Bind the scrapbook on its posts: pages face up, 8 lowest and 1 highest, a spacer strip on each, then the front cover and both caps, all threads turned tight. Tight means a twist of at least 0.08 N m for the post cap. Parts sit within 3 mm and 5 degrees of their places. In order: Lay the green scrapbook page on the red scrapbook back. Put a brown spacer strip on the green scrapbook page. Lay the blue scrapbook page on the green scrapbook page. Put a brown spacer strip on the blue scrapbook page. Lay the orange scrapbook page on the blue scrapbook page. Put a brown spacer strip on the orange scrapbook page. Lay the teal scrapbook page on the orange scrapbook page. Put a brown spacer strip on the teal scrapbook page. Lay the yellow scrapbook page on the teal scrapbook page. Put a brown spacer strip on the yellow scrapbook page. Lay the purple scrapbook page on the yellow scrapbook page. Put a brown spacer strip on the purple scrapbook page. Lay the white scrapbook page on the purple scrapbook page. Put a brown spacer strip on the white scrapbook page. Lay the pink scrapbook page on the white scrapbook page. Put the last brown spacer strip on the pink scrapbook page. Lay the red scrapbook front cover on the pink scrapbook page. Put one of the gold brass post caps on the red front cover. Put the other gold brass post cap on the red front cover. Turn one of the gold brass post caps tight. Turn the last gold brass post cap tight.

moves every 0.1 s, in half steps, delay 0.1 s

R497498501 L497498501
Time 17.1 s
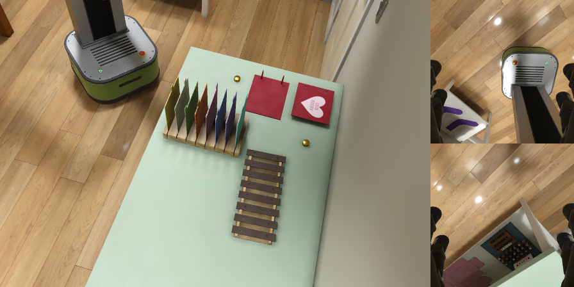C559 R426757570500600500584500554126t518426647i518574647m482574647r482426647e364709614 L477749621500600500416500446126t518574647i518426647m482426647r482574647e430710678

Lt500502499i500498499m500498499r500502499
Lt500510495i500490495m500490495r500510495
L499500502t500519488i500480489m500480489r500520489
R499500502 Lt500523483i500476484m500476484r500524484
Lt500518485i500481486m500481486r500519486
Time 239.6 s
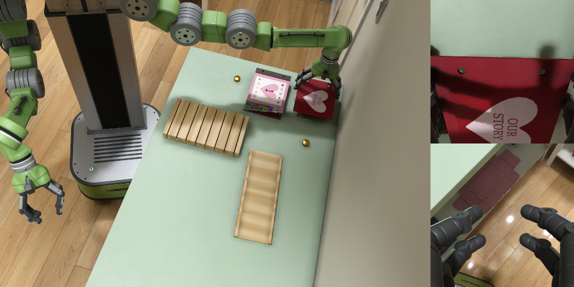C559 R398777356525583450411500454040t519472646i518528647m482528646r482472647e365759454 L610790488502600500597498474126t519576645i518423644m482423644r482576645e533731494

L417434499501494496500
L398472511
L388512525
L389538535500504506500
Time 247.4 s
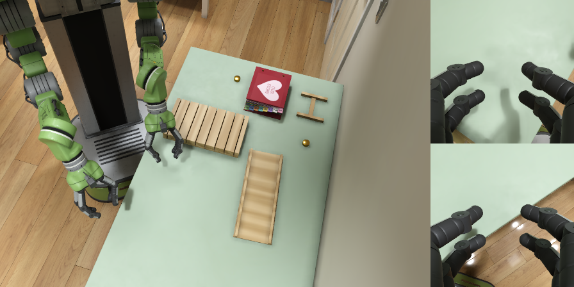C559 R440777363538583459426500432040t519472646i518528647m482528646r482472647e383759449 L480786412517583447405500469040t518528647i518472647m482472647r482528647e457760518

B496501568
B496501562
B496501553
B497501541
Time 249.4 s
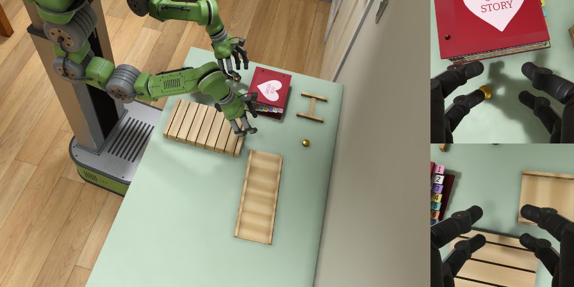C559 R545777439556583498496500400040t519472646i518528647m482528646r482472647e444759459 L538786502550583475455500411040t518528647i518472647m482472647r482528647e447760560

B502502531
B501501517
hold
hold
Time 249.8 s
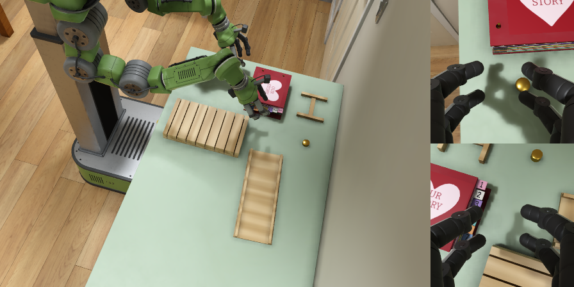C559 R554777453556583503506500400040t519472646i518528647m482528646r482472647e451759463 L540787516552583480464500407040t518528647i518472647m482472647r482528647e444760564

hold
hold
hold
R524504492e500498500 L501500479500508500500e514508492
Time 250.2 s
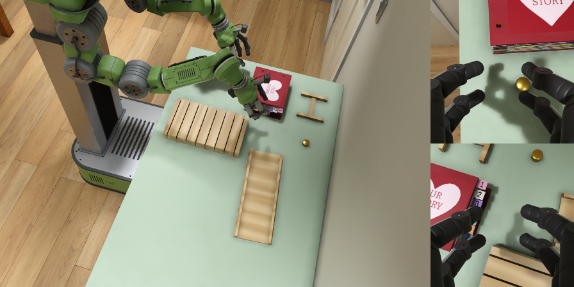C559 R554777453556583504506500400040t519472646i518528647m482528646r482472647e451759463 L540786515552583480464501407040t518528647i518472647m482472647r482528647e444760564

R552510481e514490497 L505500459500516500500e525516486
R583516471e524486494 L504502461500516500500e525516486
R608522463499502502500 L504500472498510499500
R618522459 L501500485498506499500
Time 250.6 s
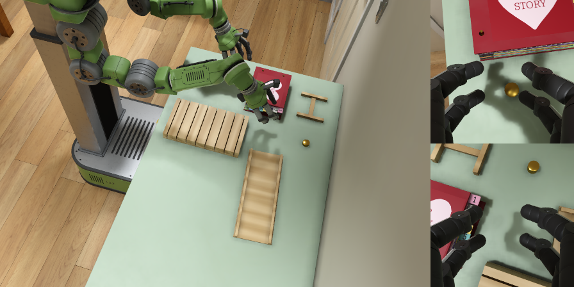C559 R565779450557582504506500400040t519472646i518528647m482528646r482472647e458755461 L541787509550583476456501410040t518528647i518472647m482472647r482528647e448762562

R618520459
R606518461499502497500
R596514465
R571512475
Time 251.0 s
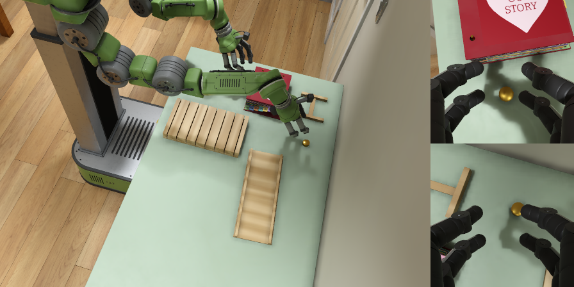C559 R590785441554584503505500400040t519472646i518528647m482528646r482472647e481743455 L541787507550583474454500411040t518528647i518472647m482472647r482528647e449762561

R540506485
R515502495
R503498499
hold
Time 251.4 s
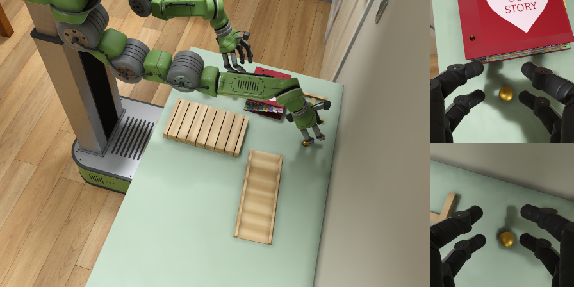C559 R601787437555583503505500400040t519472646i518528647m482528646r482472647e491735453 L541787507550583474454500411040t518528647i518472647m482472647r482528647e448762561

hold
hold
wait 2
R497496501 L499500502
hold
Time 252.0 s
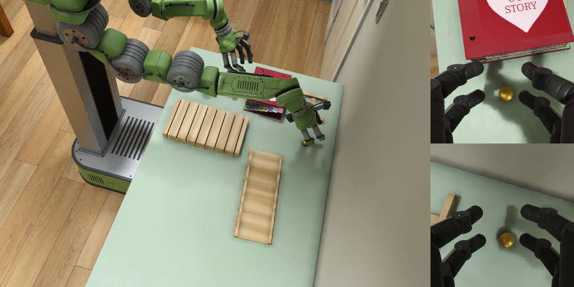C559 R601787437556583502505500400040t519472646i518528647m482528646r482472647e490736453 L541787507550583474454500411040t518528647i518472647m482472647r482528647e449762561

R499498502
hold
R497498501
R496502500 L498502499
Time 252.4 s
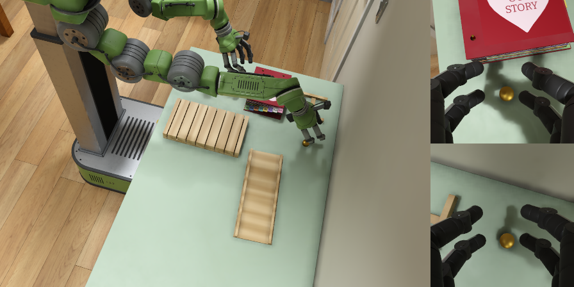C559 R601787437556583502505500400040t519472646i518528647m482528646r482472647e491735453 L541787507550583474454500411040t518528647i518472647m482472647r482528647e449762561

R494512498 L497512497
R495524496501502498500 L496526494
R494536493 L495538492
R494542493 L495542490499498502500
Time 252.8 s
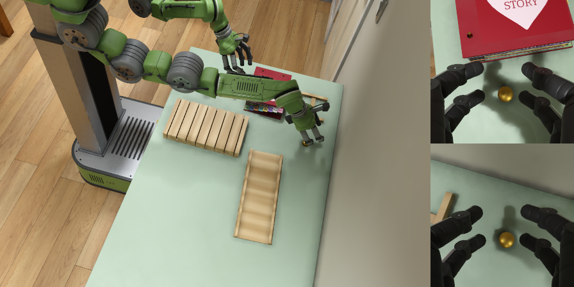C559 R601790437556583502504500400040t519472646i518528647m482528646r482472647e490737452 L541790506550583474454500411040t518528647i518472647m482472647r482528647e448763561

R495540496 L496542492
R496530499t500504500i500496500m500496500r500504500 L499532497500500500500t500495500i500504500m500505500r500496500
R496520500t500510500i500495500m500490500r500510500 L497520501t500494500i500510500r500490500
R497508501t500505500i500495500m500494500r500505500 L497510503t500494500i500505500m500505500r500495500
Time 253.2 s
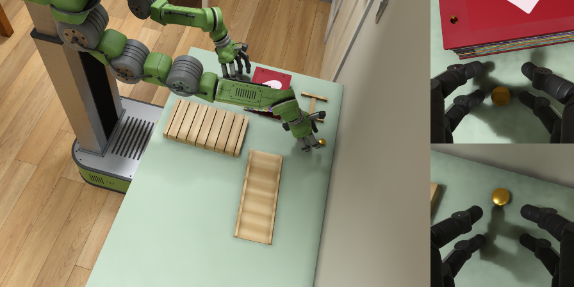C559 R600799436556583502504500400039t519473646i518527647m482527646r482473647e490740452 L541799504549583474454500411038t518527647i518473647m482473647r482527647e447766562

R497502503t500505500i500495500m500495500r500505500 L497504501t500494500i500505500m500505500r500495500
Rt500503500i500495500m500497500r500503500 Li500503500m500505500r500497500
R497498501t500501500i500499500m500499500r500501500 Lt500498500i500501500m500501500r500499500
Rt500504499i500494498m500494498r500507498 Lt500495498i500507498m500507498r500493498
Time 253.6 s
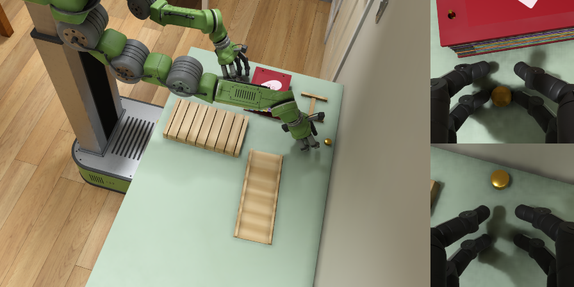C559 R600800436556583502504500400025t519480646i518521647m482520646r482480647e490741452 L541800505549583474454500411023t518519647i518480647m482479647r482520647e447766562

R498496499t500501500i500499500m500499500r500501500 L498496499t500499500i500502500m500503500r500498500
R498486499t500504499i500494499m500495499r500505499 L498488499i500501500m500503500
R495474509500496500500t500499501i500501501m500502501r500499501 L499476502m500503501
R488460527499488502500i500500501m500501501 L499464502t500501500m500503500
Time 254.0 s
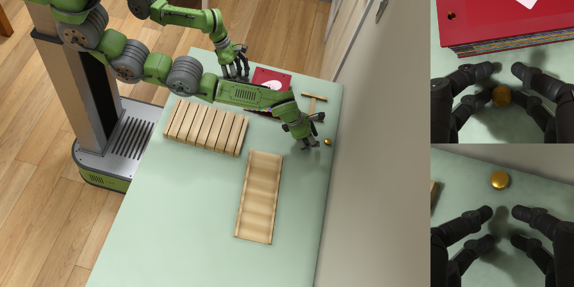C559 R600799436556583502504500400019t519483646i518518646m482517646r482483646e490740452 L541800505549583474454500411018t518517647i518483646m482480647r482519647e447766562

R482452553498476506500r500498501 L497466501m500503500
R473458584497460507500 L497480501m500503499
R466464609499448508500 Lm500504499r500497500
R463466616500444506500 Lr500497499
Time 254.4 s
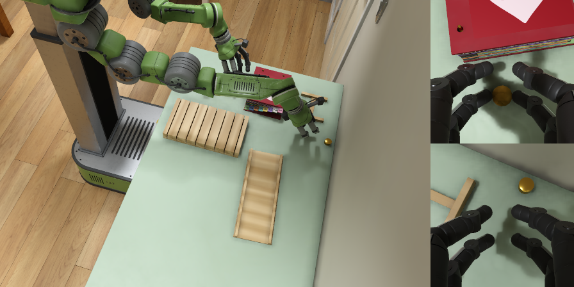C559 R597790447553584511522499402020t519482647i518518647m482518647r482483647e488739455 L541794505549583474454500411020t518518647i518483646m482481648r482520647e448764561

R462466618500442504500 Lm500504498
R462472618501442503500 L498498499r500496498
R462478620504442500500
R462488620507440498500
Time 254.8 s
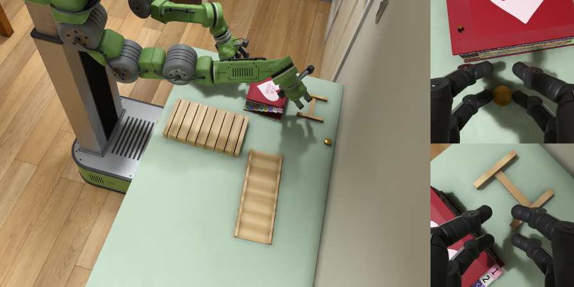C559 R589784473541586530560499420020t519482647i518518647m482518647r482482647e486738462 L541794505549583474454500411020t518518647i518483646m482482647r482520647e448764561

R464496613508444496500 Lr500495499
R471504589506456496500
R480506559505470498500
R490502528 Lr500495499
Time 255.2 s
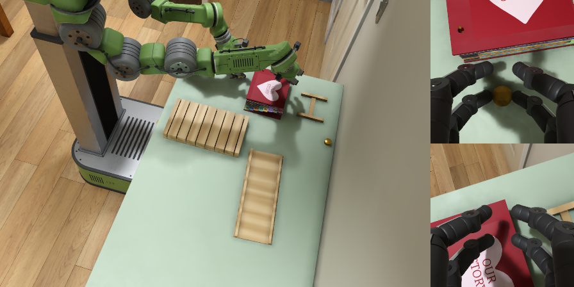C559 R581783496529584547585500448020t519482647i518518647m482518647r482482647e486737468 L541794505549583474454500411020t518518647i518483646m482482647r482519647e448764561

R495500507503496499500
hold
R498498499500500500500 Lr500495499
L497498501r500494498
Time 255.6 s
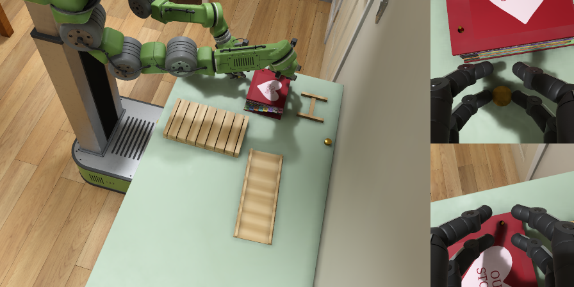C559 R580783500526583550589500454020t519482647i518518647m482518647r482482647e486738469 L541794505549583474454500411020t518518647i518483646m482481647r482519647e448764561

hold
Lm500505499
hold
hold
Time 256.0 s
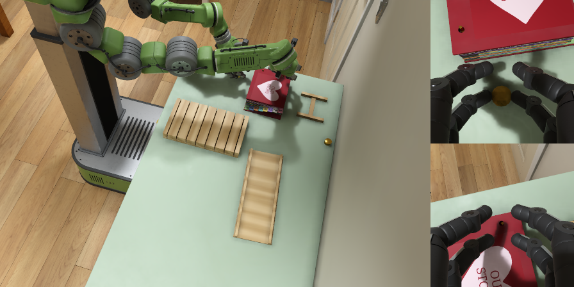C559 R580783500526583550589500454020t519482647i518518647m482518647r482482647e487737469 L541793505549583474454500411020t518518647i518483646m482481647r482518647e448764561

R509496476497516497500i500501500r500499500e503498499 L497488507500518500500m500506498e504508500
R521496448496536492500t500494500i500506500m500506500r500494500 L501476515499538502500e514508497
R534496421497556486500t500490500i500510500m500510500r500490500 L523460517497556503500e544492486
R545498402497570480500e479522492 L549450516497572503500m500506498e587480479
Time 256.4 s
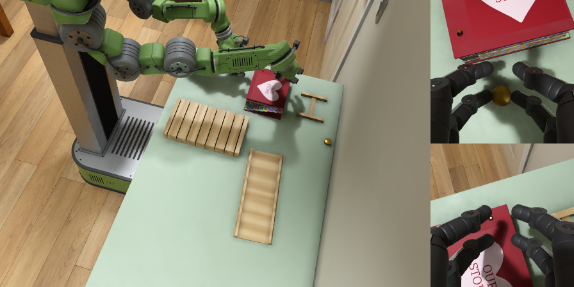C559 R583783495534583545582497443022t519481647i518519647m482519647r482481647e485739468 L541791506545583468442499418020t518518647i518483646m482481647r482518647e449765561

R550504395498576476500 L571452516498580499500e619468478
R551510393502574471500 L581466513499578497500e633456486
R552516394506572466500 L573486510499574497500e625456491
R552518394510572463500 L556500510500566496500r500494498
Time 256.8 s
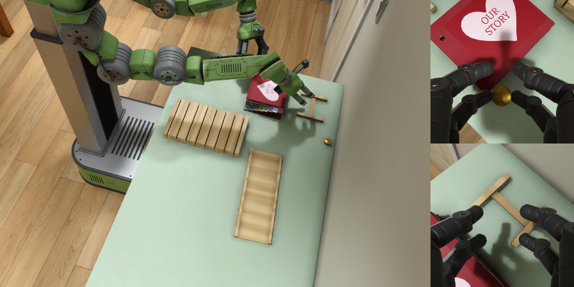C559 R595784472564575518540488409039t519472647i518527647m482528647r482473647e478746465 L554783509519583448408498462020t518518647i518482646m482481647r482518647e472759558

R551524393514570458500 L531504507501542496500m500507498
R549526397515564454500 L511502504501518496500
R536522420510548461500 L500500500501506498500
R524514447506532472500
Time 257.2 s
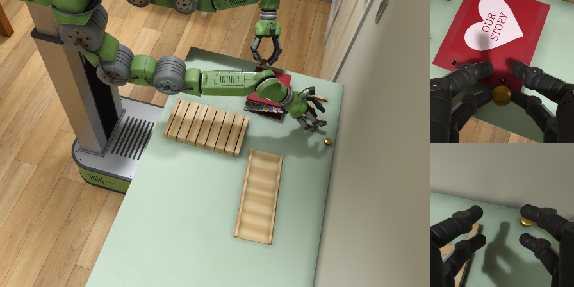C559 R607789448584553486487494401040t519472647i518528647m482528647r482472647e478754463 L562784511503583444400500495020t518518647i518482646m482481647r482518647e487753557

R512508474504516484500 L498498499
R503502493
R498498499499502497500
hold
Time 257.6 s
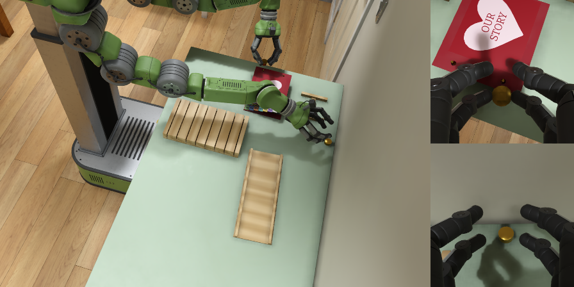C559 R611791440587543476473500404040t519472647i518528647m482528647r482472647e480756463 L562784511502583444400500496020t518518647i518482646m482481647r482518647e487753557

hold
Lm500508498
hold
Re504484500 L498500495e501492498
L497500486r500493498
